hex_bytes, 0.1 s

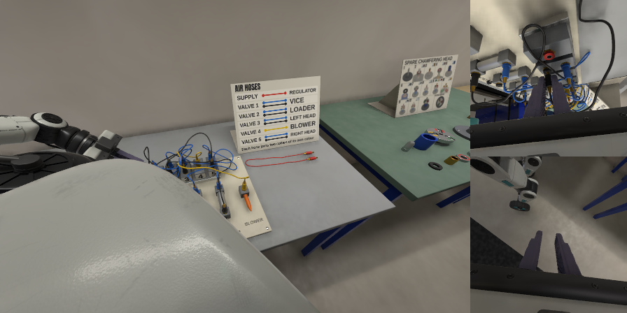R 468 315 -266, -24 94 24, 71 0 71, 27. L -288 411 339, 71 70 4, -6 0 100, 13. Base. Head 45 45. Camera 511, 0 71 71, 100 0 0

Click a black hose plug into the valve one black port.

800800800800800800CA881A8008198067FB80BFF0800800800800800
